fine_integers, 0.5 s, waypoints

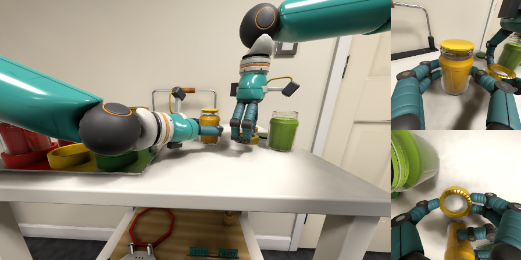R 428 -243 826, 0 1 -100, -61 79 0, 50, tips 0 -36 136, 12 31 131, -12 32 131. L 503 -175 845, 51 -85 -16, -86 -51 -1, 51, tips 0 34 145, 12 -34 146, -12 -34 146. Base. Camera 180 -30 927, 92 -31 -25, -32 -95 0
42823,-24311,82608,-10149,29663,78,5005,0,-3562,13609,1151,3113,13093,-1152,3194,13135,50301,-17467,84498,17391,-9936,14858,5111,0,3382,14476,1151,-3448,14618,-1152,-3428,14619,0,0,0

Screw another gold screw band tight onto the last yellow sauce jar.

44827,-22242,91165,-16764,26527,123,3531,0,-2401,13198,1152,2511,12936,-1151,2395,12881,50322,-17405,84496,17384,-9923,14865,3617,0,-1032,12414,1152,164,13421,-1151,284,13417,-5,12,-1
